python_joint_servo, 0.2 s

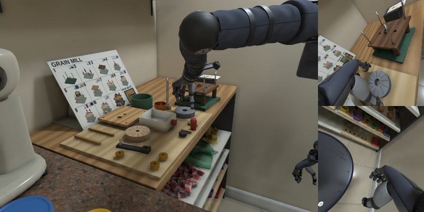R joints -24 12 -8 49 26 -10 -12, 96 -290 488, -37 0 -93, 93 0 -37, 60, tips 15 9 125, 21 84 126, 4 85 125, -12 85 122, -28 87 109. L joints 84 70 -109 120 44 -42 53, 481 261 973, 0 0 -100, -95 32 0, 96, tips 15 12 123, 24 -105 124, 6 -106 126, -10 -41 66, -22 -40 59. Torso joints 801. Camera -155 956 1308, 71 -61 -35, -65 -76 -1
right.servo_j([-0.411, 0.208, -0.139, 0.855, 0.448, -0.172, -0.202])
right.gripper.move(0.060)
right.move_thumb(0.015, 0.009, 0.125)
right.move_index(0.021, 0.084, 0.126)
right.move_middle(0.004, 0.085, 0.125)
right.move_ring(-0.012, 0.085, 0.122)
right.move_little(-0.028, 0.087, 0.109)
left.servo_j([1.462, 1.223, -1.906, 2.098, 0.771, -0.729, 0.917])
left.gripper.move(0.096)
left.move_thumb(0.015, 0.012, 0.123)
left.move_index(0.024, -0.105, 0.124)
left.move_middle(0.006, -0.106, 0.126)
left.move_ring(-0.010, -0.041, 0.066)
left.move_little(-0.022, -0.040, 0.059)
torso.move(0.801)

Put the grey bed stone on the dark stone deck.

right.servo_j([-0.412, 0.207, -0.138, 0.855, 0.447, -0.171, -0.202])
right.move_middle(0.004, 0.084, 0.125)
right.move_little(-0.027, 0.087, 0.109)
left.servo_j([1.439, 1.215, -1.911, 2.083, 0.748, -0.710, 0.912])
left.move_index(0.023, -0.106, 0.124)
left.move_middle(0.006, -0.107, 0.126)
